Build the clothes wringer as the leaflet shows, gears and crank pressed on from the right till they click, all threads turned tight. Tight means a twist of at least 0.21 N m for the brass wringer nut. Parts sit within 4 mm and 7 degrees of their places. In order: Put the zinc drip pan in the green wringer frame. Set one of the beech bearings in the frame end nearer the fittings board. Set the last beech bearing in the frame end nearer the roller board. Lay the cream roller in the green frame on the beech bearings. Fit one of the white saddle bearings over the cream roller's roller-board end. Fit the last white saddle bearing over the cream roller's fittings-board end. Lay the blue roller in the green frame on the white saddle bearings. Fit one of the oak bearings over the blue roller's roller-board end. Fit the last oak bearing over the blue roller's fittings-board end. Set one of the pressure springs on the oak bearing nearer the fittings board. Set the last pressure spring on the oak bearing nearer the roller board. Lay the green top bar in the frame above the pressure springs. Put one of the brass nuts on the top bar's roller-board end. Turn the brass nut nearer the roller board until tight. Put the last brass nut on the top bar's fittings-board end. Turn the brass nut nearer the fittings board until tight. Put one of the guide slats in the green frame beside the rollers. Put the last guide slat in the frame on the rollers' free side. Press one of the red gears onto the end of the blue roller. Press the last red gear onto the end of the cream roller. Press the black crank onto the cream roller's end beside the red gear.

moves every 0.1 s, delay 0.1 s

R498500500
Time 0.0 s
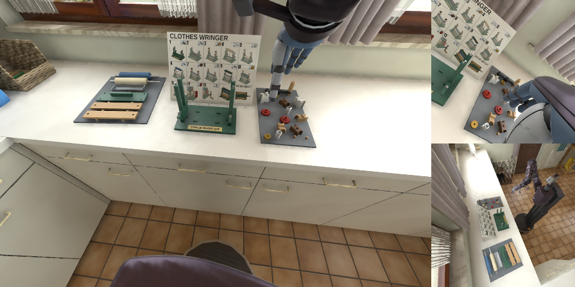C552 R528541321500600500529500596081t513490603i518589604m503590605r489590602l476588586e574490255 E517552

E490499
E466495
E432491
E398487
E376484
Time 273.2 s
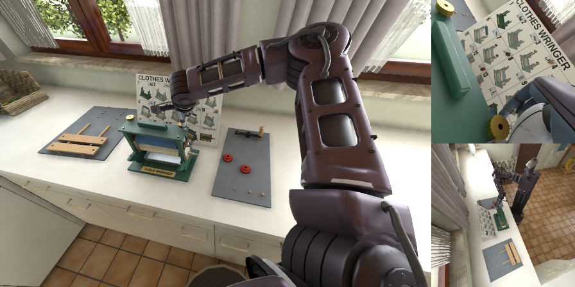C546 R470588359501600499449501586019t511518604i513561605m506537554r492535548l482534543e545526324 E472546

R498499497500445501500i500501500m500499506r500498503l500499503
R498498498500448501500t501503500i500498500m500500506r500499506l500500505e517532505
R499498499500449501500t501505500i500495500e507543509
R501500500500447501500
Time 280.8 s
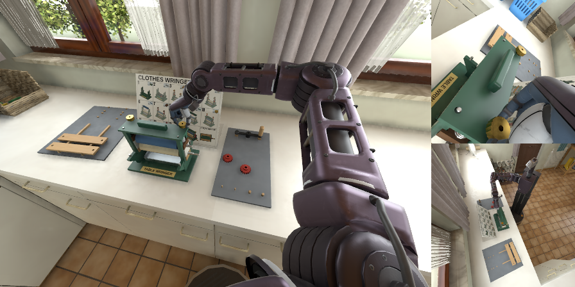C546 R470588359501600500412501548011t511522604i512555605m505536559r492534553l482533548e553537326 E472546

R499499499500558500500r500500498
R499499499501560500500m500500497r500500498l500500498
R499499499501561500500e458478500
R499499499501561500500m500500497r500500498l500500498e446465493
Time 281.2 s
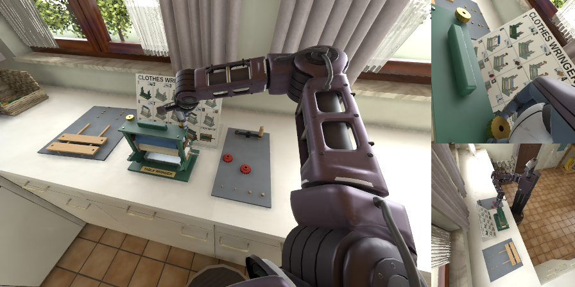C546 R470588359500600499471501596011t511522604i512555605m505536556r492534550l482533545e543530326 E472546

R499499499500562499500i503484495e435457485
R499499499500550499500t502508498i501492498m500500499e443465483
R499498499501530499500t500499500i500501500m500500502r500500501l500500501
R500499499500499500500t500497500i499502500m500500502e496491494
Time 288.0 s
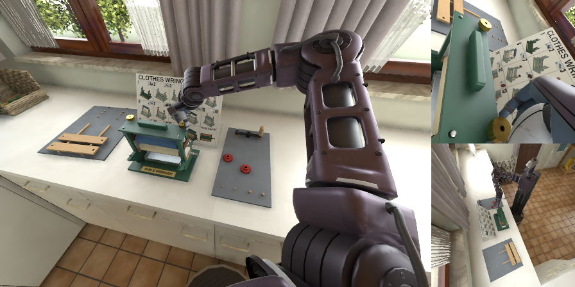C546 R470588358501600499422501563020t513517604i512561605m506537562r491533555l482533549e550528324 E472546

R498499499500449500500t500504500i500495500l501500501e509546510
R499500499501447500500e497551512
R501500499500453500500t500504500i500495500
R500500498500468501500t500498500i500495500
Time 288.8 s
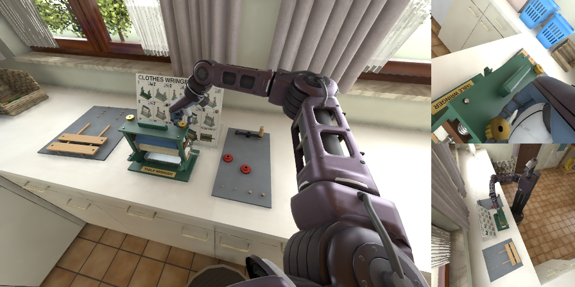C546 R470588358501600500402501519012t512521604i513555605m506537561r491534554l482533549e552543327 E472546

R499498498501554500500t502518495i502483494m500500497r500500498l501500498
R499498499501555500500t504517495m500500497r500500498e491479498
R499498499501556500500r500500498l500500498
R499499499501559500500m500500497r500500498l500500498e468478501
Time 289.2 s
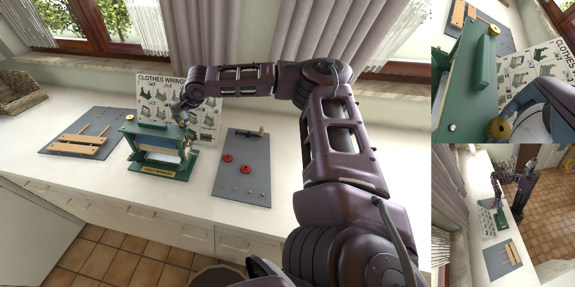C546 R470588359501600499440501580011t512522604i513555605m506537557r491533551l482533547e549535326 E472546

R498499498501560500500e454467497
R498499498501561499500m500500497r500501498l500501498e442457490
R499499499501560499500t503514496i502486495r500500498l500500499e435457483
R499498499501545499500t502506499i501494499m499500500r500500499e448468483
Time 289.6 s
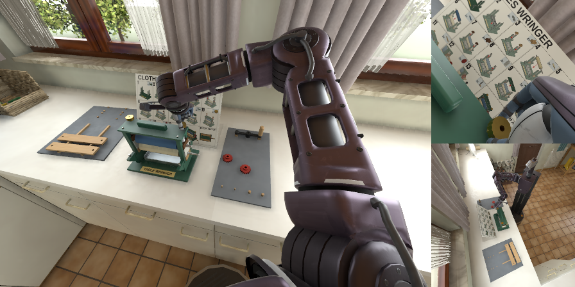C546 R470588359500600499516501599011t511522604i513555605m506537554r492534549l482534544e529521323 E472546

R499498499501524499500t500499500i500501500m500500502r500500501l500500501
R500498499500492499500t501497500i500502500l500500501e503492496
R500499498500463500500t501495500i500503500
R500499497500445500500e554518511
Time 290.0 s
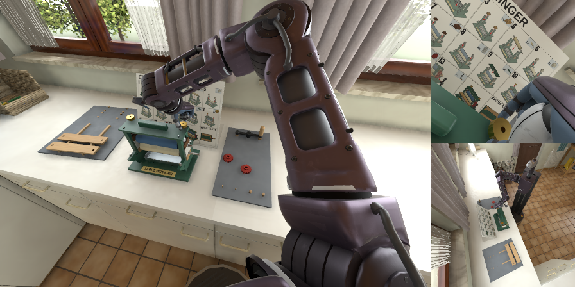C546 R470588359500600499516500599016t512519604i512558605m506537556r492534550l482533545e528517321 E472546

R500499497500439500500t500498500i500502500r500500501e562532513
R501499499500440500500i500502500m500500502r500500502l500500501
R500499499500440500500m500500503l501499502
R498499498500443501500m500500504r500500502l501499502
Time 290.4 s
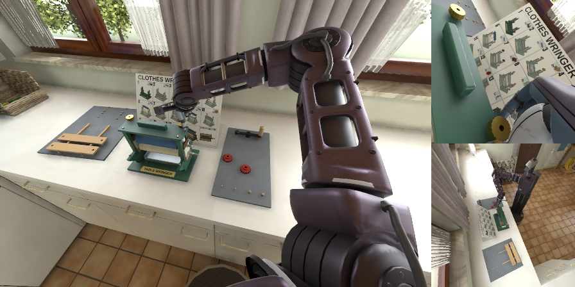C546 R470588359501600499449501586019t512517604i512560605m506537557r492534551l482533546e543525324 E472546

R499499498501448501500t501500500m499500504r500500502l501499502
R499499499501450501500t501504500i500495500m499500503r500500503l500500503e511535507
R500499499500449500500e501545510
R501500499500448500500t500504501i500495500m500500501
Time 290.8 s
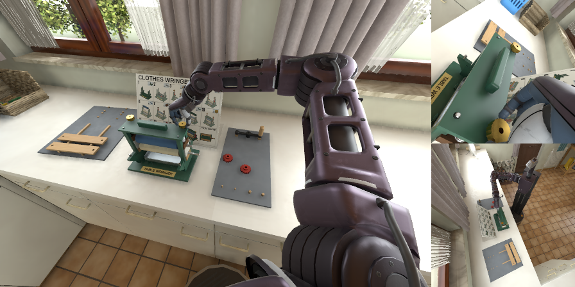C546 R470588358501600500403501524015t513519604i512558605m505536562r492533555l482532550e552540327 E472546

R500500499500462501500t500498501i500495500
Rt500503500i501495499
R499500498500513500500t501511497i502489497m500500498r500501498l500501498
R500500498500537499500t501517495i502486495m500500497r500500497l501500498
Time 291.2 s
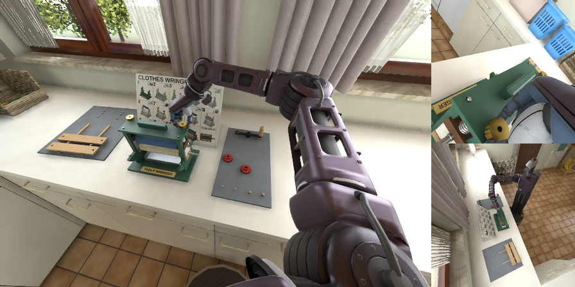C546 R470588358500600500400500497014t513519605i513555605m505536562r492534555l482533550e550545328 E472546

R500499498501550500500t502517495l501500498
R499499498501553500500t502517495i502485495m500500497r500500498l501500498
R499499498500554500500t503515496r500500498
R499498499500556500500i503484495m500500497r500500498l500500498
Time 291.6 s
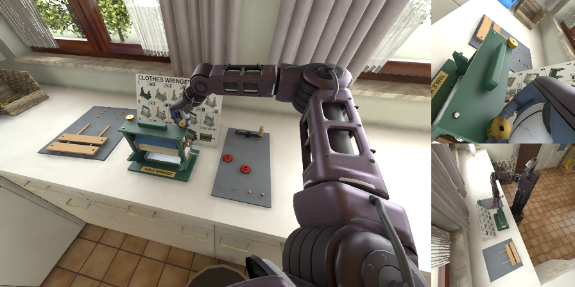C546 R470588359501600499421501561012t511522604i513556605m505536558r492534552l483533547e552538326 E472546

R499498499501559500500r500500498l500500498e472480501
R499499499501560500500e459474500
R498499498501561500500m500500498r500500498l500501498e447462494
R499499498500562500500e436456487
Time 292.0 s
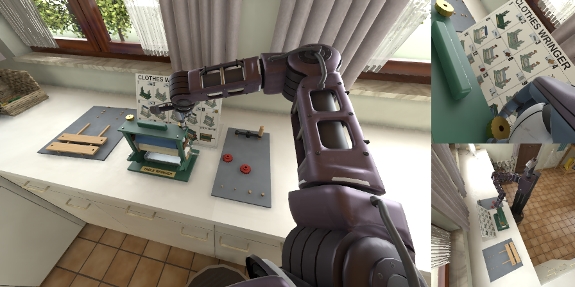C546 R470588359500600499477501597012t511522604i514555605m505536556r492534550l482533545e543532326 E472546

R499498499501553499500t503509498i501491498m500500499e441462483
R500498499501534499500t501501500i500499500m500500501r500500501l500499501e459477486
R500498499500506499500t501498500i500502500
R501499499499474500500t500496500i500503500e520495499
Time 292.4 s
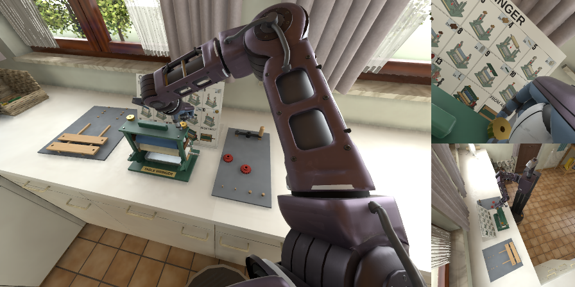C546 R470588359500600500534500594013t511521604i514557605m505536555r492534549l482533545e524518321 E472546

R500500498499451500500e544507506
R500500496500441500500t500498500i500502500e559526512
R500499497500440500500m500500501r500500501l500500501e558535511
R500499498500440500500t501499500i499502500m500500504r500500503
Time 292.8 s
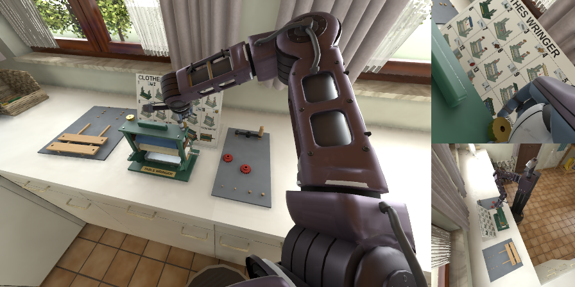C546 R470588359501600499475501597017t511518604i514559605m505536556r492534550l482533545e536521323 E472546

R499499499500442500500m500500505r500500503l500500501
R499499498500446501500m500500505r500500503l500500501
R499499499500449501500t501503501i499497500r500500503l501500504
R499499499500450501500t501505501i500495500e506540508
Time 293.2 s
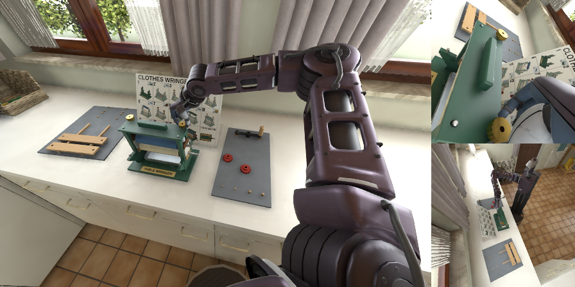C546 R470588358501600499411501546018t512518604i513560605m505536561r492533554l482533547e552533325 E472546

R500500499500447501500i500495500e494547511
R501500499500455501500t500501500i500495500l500500501
R499500499500472501500t500504499i500497499
R499500498501501500500t500511497i501489497m500500499r500501499l500500499
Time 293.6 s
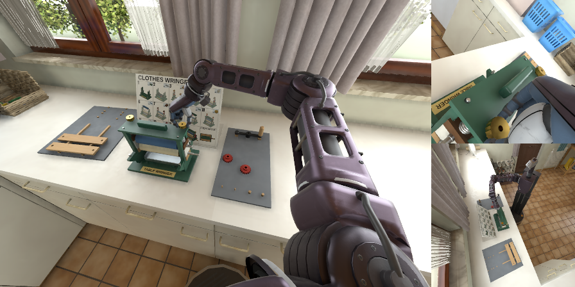C546 R470588358500600499400500491015t513519605i513557606m505536562r492533555l482533550e549546328 E472546

R499500498501529499500t501519495i503484495m500500497r500500497l500500498
R500499498501547499500t501521494i503484495l501500498
R499499498500552500500i503483494m500500497l501500498
R499499498500553501500m500500497r500500498l501500498
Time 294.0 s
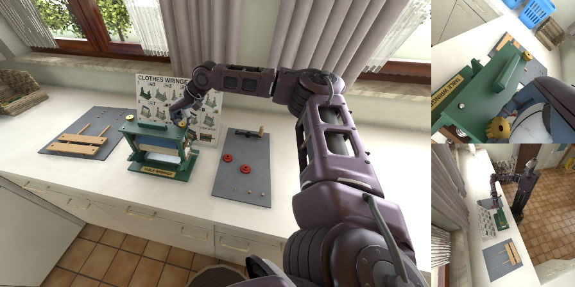C546 R470588359501600500408501540011t510522604i514556605m505536559r492533552l483533548e553541326 E472546

R498499499500555501500t505518495r500500498l500500498e489481499
R499499499501558500500i501483494m500500497r500500498l500500498e476480501
R498499499501559500500t507518494r500500498l500500498e465476501
R498499499501560499500e452467497
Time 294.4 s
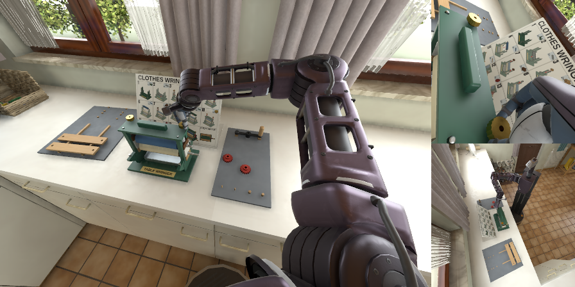C546 R470588359500600499460501592011t510522604i514555605m505536555r492533550l483533545e545533326 E472546

R499499499500561499500t507519494m500501498r500501498l500501498e441458490
R500499499500559499500t505514496i502487496l500501499e436457483
R500498499501543499500t501505499i501496499m500500501r500500501l500500501e451470484
R499498499501520499500t499499500i500501500
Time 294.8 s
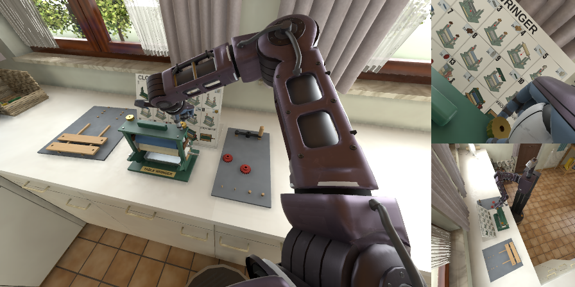C546 R470588359500600500531500595012t511522604i514556605m505537554r492534549l482533544e525519322 E472546

R500499499500486500500t499496500i500503500m500499501e509494498
R501499498500459500500t500495500i500503500
R501499497500443500500i500503500e554514508
R500499497500443500500t500498500i500501500
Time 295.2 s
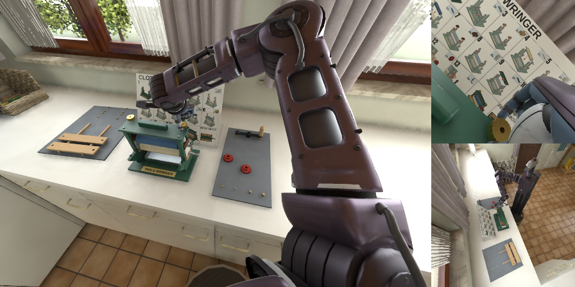C546 R470588359500600500492500600018t511517604i513560605m505536555r492534550l482533545e534519323 E472546

R500499499500461500500t501499500i500501500m500500504r500500502l500500501
Ri499501500m500500505l500500503
R497499498500496500500m500500505
Rt501500500m500501504r499500502l500500503
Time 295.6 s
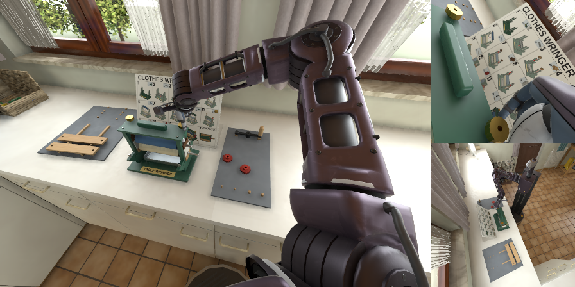C546 R470588359500600500459500591019t511517604i513561605m505536559r492534552l482533548e543523323 E472546

Ri500501500
R501500499500489500500r500500502
R500500498500470500500m500500501r500500502l500500501
R500500498500454500500
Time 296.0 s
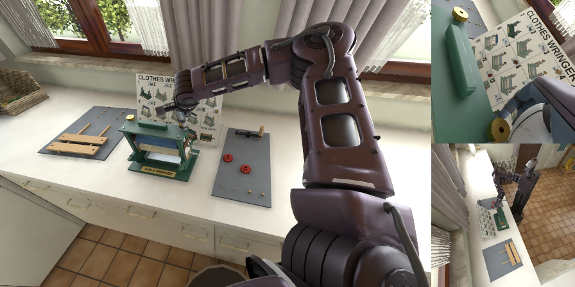C546 R470588359501600500444501583020t512517604i513562605m505537562r492533554l482533549e546525324 E472546

R500500498500449500500
R499499499500449501500t501503500i500497500e516536507
R498499498500449500500t501505500i500496500e506549511
R500500499500447500500i500496500e496551511
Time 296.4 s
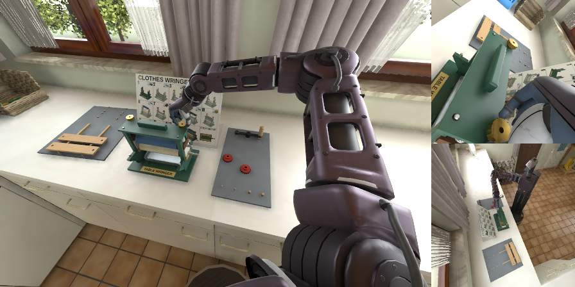C546 R469588358501600499405501531017t513519604i513560605m505536562r492533555l482533550e552537326 E472546

R501500498500455501500t500499500i500496500
R499500498500472501500i500496500
R498499498501501500500t499500500i500499500
R499499498501529499500t500507499i501496499
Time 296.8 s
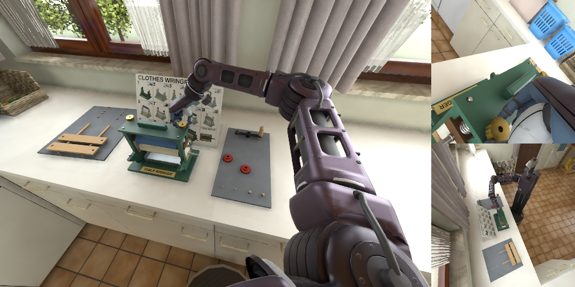C546 R470588358500600499400500493017t513517604i513556605m505536562r492533555l482533550e549546328 E472546

R500499498501547500500t500510498i501493498m500500497r500500498l501500498
R500499498501553500500t501511498i501492498e511475493
R499499499500554500500t501510498i501489497r500500497
R498499499500556500500t502511498i501488496m500500497l501500498
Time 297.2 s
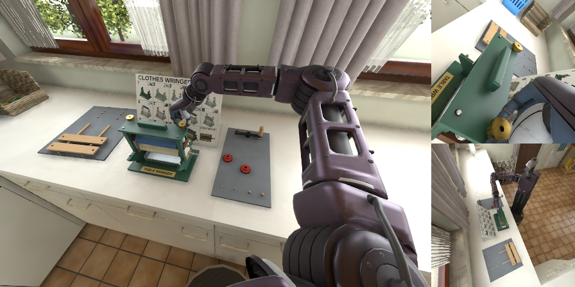C546 R470588358501600500417501555012t512522604i513556605m505536559r492533553l482533548e552538326 E472546

R498499500500557501500t503513497i502485495r500500498e477482501
R499499499501560501500t503515496i502484495m500500497r500500498l500500498e466478501
R499499499501561500500m500500497r500500498l500500498e452467497
R499499499500562499500t504517495i502483494r500500498e440457489
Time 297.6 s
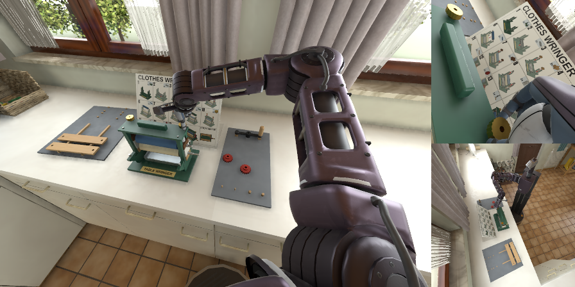C546 R469589359500600499480501598011t511522604i513555605m506537556r492533550l482533546e540529326 E472546

R500499499500558499500t503512497i502487496e436459483
R500498499501542499500t501504499i501496499m500500501r500500501e452472484
R500498498501519500500t500499500i501501500l500500501
R500499498500486500500t500497500i500503500e508493497
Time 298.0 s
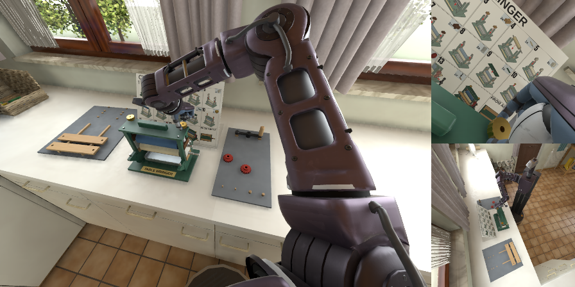C546 R470588359500600500535500594013t511521604i513556605m506537556r492533550l482533545e523518321 E472546

R500500498499459500500t501497500i500503500e536504505
R500500497499443500500e555520511
R500499497500440500500e560532512
R500500498500440500500t500499500i500501500m500500502r500500501l500500501
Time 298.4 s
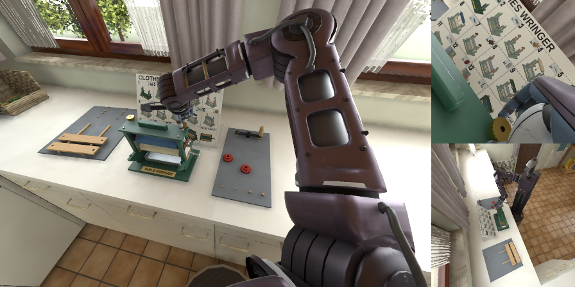C546 R470588359501600499473501596017t512518604i513559605m506537556r492533551l482533546e540523324 E472546

R499499499500441500500i500502500m500500504r500500502
R498499498500445501500t501499500m500500505l500500502
R498499499500448501500r500500502l500500502
R499499499500450501500t501504500i500496500m500500503r500501503l500500503e510537507
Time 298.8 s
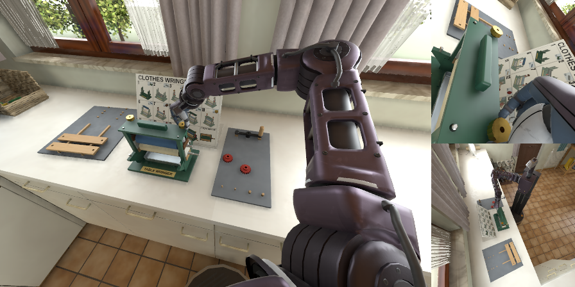C546 R469588358501600500419501559019t512518604i513561605m506536560r492533553l482533548e550530324 E472546

R500499499500448500500e498548511
R501500499500450501500t500499500
R500500499500464501500i500496500
R499500498500488500500t500501500i500499500
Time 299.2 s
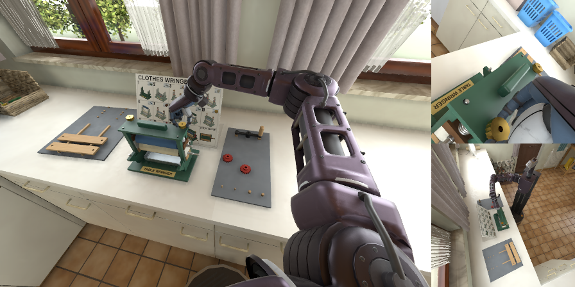C546 R470588358500600500400500493017t513518604i513557605m506536562r492534555l482533550e549546328 E472546

R499500498500518499500t501509499i501493499m500500499r500500499l501500499
R500499498501541499500t501516497i501488496m500500497r500500497l501500498
R500499498501552500500t501519495i502484494
R499499498501553501500t502516496m500500497l501500498
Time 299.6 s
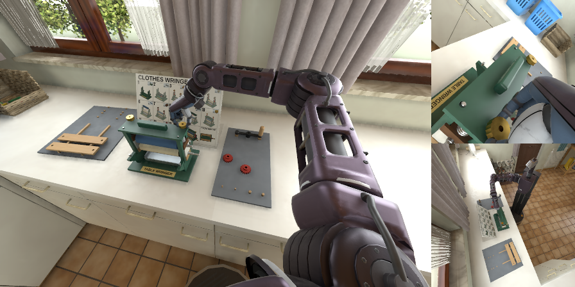C546 R470588358502600500406501534012t511522604i513555605m506536560r492534553l482533548e553542327 E472546

R498499499500554501500t503516496i503483495m500500497r500500498l500500498e493480498
R498499499500556500500r500500498
R499498499500558500500i502484495m500500497r500500498l500500498e470478501
R498499498501560500500t505517495r500500498e457471499
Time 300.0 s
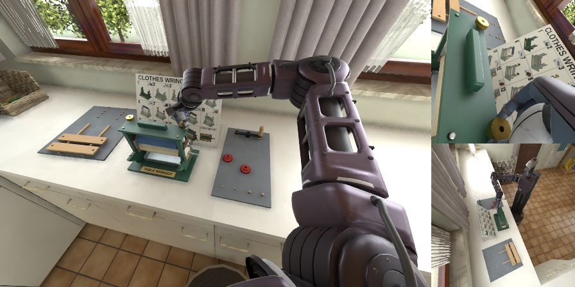C546 R469588359500600499452501588011t510522604i514555605m506537557r492534551l482533546e547534326 E472546

R499499498501562499500e444460493
R499499498501562499500t506516496i502485495m500500498r500500498l500500499e435456485
R500498499501550499500t503507499i501492498m500500499r500500499e443465483
R499498499501531499500t499499500i501500500m500500501r500500501l500500501e464480487
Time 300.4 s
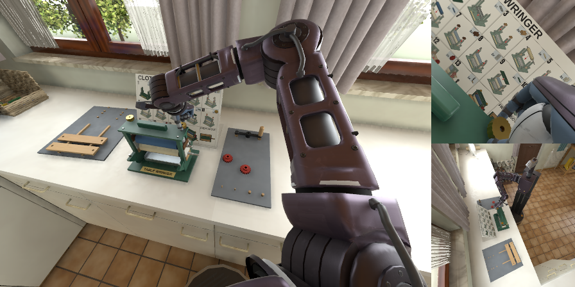C546 R470588359500600500527500596012t510522604i513555605m506537554r492534549l482533545e526520322 E472546

R499499498500499500500t499497500i500502500l500500501
R500499498499469500500t500495500i500504500e525496500
R501500497499448500500e549509507
R500500497500440500500t500498500e559526511
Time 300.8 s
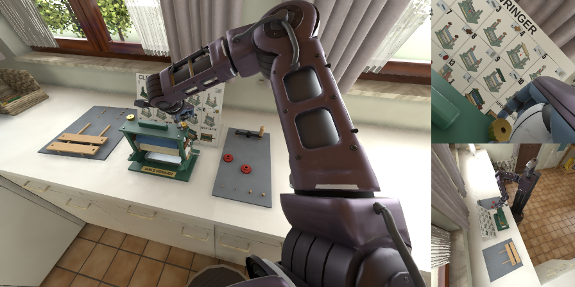C546 R470588359500600499510501599017t510518604i513559605m506537556r492534550l482533546e527518321 E472546

R500500498500440500500t501499500i500502500m500500503r500500502l500500501e556534510
R500499499500441500500t502500500m500500504r499500503l500500502
R499499498500443500500m500500505r499500503l500500503
R499499498500447501500r500500503
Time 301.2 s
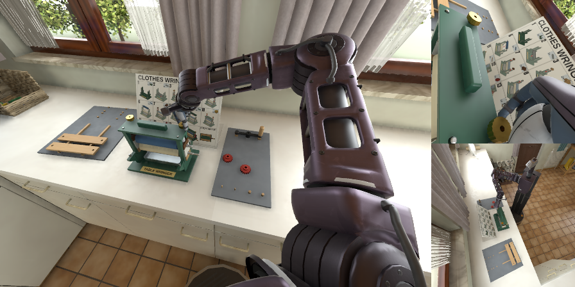C546 R469588358501600499429501571019t511517604i513561605m506536560r492534553l482533548e549529324 E472546

R499499499500450501500t501505500i499495500m499500503l500500502e512532506
R499499500500449501500r500500502e504545509
R500500499500447500500i500495500m500500501
R500501499500459501500t501500500i500496500
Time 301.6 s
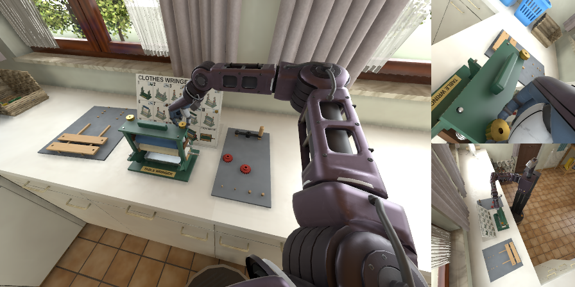C546 R470588358501600499400501509014t513520604i513557605m505536563r492534555l482533550e550543327 E472546

R499500498500477501500t501504499i501495499m500500499
R499500498501507500500t500512497i502489496m500500498r500500498l501500498
R500499498501533499500t499517496i502486495m500500497
R500499499501550499500t499510498i501493498m500500497r500500497
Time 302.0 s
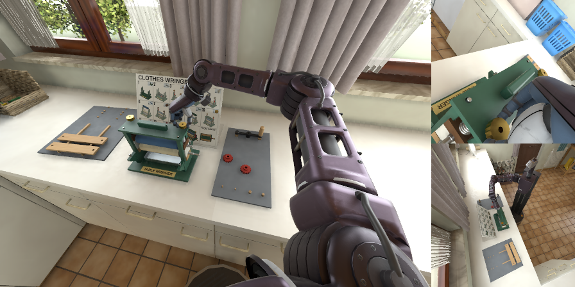C546 R470589358501600500400501501013t513520604i513555605m505536561r492534555l482533549e549546328 E472546

R499499498500553500500t501511498i501491498m500500497l501500498
R499499499500554501500t503513497i501488497m500500497r500500498
R499499499500557501500t504515496i502486495r500500498l500500498
R499499499501560500500t504516496i502484495m500500497r500500498l500500498e473483502
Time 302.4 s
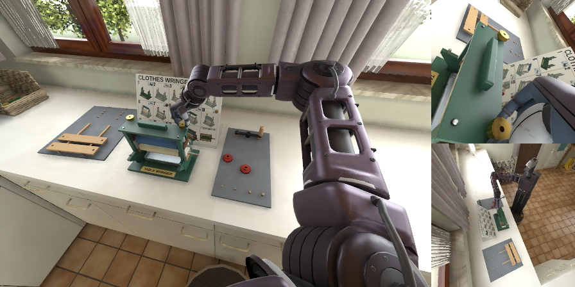C546 R470589359501600499431501572012t511522604i513555605m505536557r492533552l483533546e551537326 E472546

R498499499501562500500r500500498e460476501
R498499499500562500500m500500498r500500498l500500498e448464495
R499499499500562500500t505516496m500501498r500500498l500501498e438457488
R500499499501554499500t503509498i501490497m500500499r500500499l500500499e440462483
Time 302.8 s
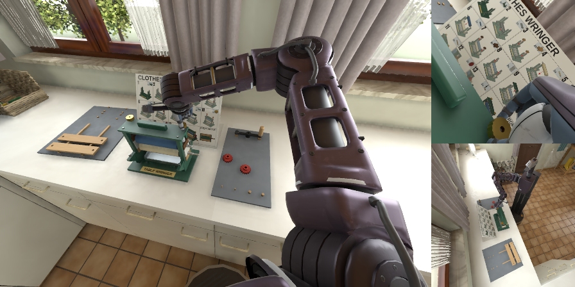C546 R469588359500600499506501600011t511522604i513555605m505537554r492533549l482533544e533524325 E472546

R500499499501536499500t500501500i500498500m500500501r500500501l500500501e458476486
R499499499500509500500t500498500i500502500
R500499498499477500500t500496500i500503500e517495499
R500499497499453500500i500503500e542505505
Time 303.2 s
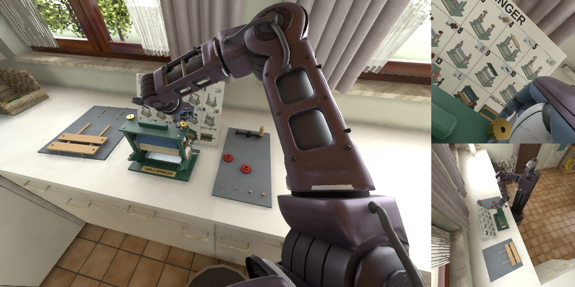C546 R470588359500600500524500597015t511520604i513558605m505537555r492533550l482533545e526518321 E472546

R500499497500442500500e556519509
R500499498501448500500
R500499499501468500500t501499500i500501500m500500503r500500502l500500501
Ri500502500m500500505r500500503l501499502
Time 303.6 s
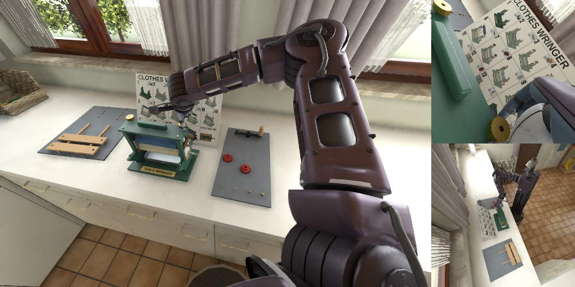C546 R469588359501600500461500592018t511518604i513560605m505537556r492533551l482533545e542524323 E472546

Rt502499500m500500505l501499502
Rm500500504r500501503l501499502
R500500499500499500500
R500500499499483500500r500500502l500500501
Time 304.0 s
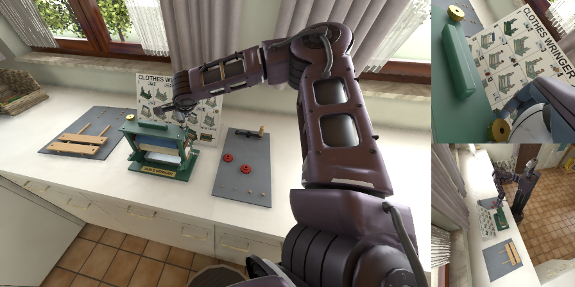C546 R470588359501600500459500591020t513517604i513562605m505536561r492534554l483532548e543524324 E472546

R500500498499463500500m500500501l500500501
R500500498500451500500
R500499499501450501500l500500501
R499499499500450501500t500504500i500495500l500501502e512537508
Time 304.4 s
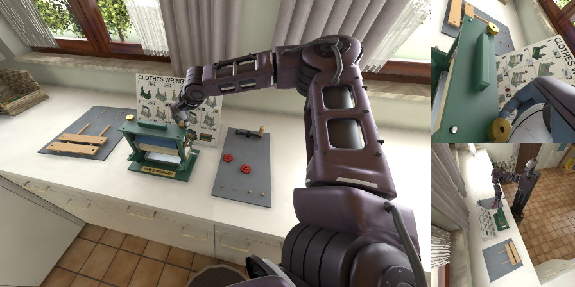C546 R469588358501600500417501556020t513517604i513562605m505536562r492533555l483532549e550530324 E472546

R499499499500448500500l500501501e503549511
R501501499500447500500t500504500i500495500
R500500498500460501500t500499500i500495500
R499499498501479501500t500504500i501495499
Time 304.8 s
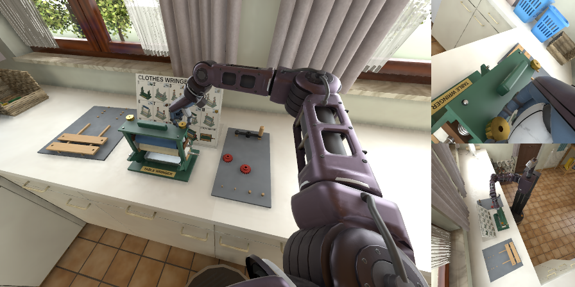C546 R470588358500600499400500495015t513519604i513557606m505536562r492533555l482533550e549545328 E472546

R499499498501510500500t500513497i502487496m500500498r500501498l500500498
R499499498501535499500t501522494i503482493m500500497r500500497
R500499498500550500500t501522493
R499499499500553500500t502522493i502481493m500500497r500500498l501500498
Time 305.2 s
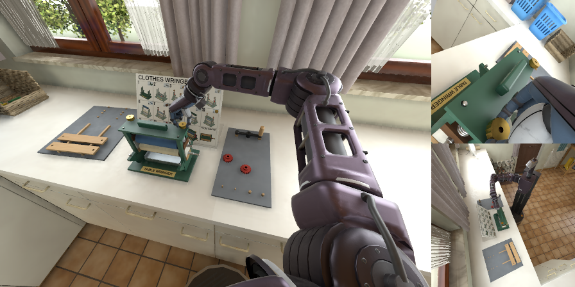C546 R470589358501600500404501528012t511521604i514555605m506536560r492533553l482533548e552541327 E472546

R499499499500554500500t505521494m500500497r500500498
R499499499501556500500r500500498l501500498
R499499499501558500500m500500497r500500498l500500498e476482501
R499499499501560500500e461478501
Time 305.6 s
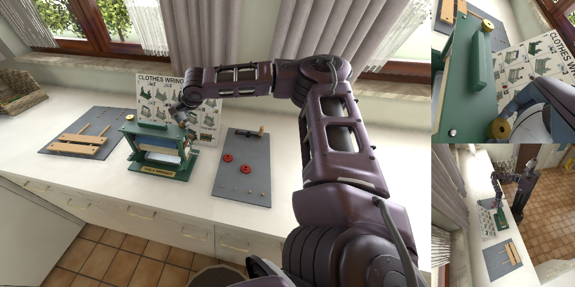C546 R470589359501600499447501585012t511522604i513555605m506536556r492533550l483533546e548534326 E472546

R498499499500561500500m500500497r499500498l500500498e448465495
R499499499500562500500e438457487
R500499499501555500500t503512497i502488497m500500499r500500499e439461482
R500498498501536499500t500502500i500498500m500500501r501500501l500500501e458476486
